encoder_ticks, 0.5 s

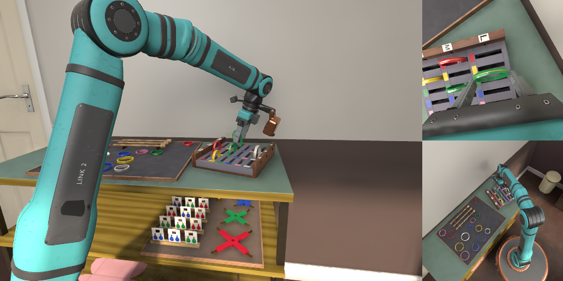R joints 53 16 93 18 77 68, 554 -533 70, 19 26 -95, 81 -59 0, 73. Camera -340 -292 314, 95 -13 -27, -14 -99 -3
2647,2230,3104,2257,2929,2824,73

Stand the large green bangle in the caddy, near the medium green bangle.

2634,2223,3109,2185,2896,2853,71
